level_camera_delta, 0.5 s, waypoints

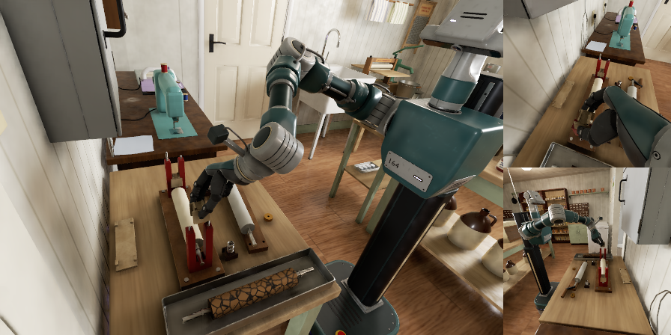R -72 377 406, -42 84 -33, -41 15 90, 29, tips 15 24 124, 24 68 125, 6 68 125, -10 43 56, -22 42 51. Base. Camera 1339, 6 55 84, 99 -10 0

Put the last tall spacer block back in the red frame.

R500521499500500500485t503527491i498485496m499487495r500500500l500500500 B500500500
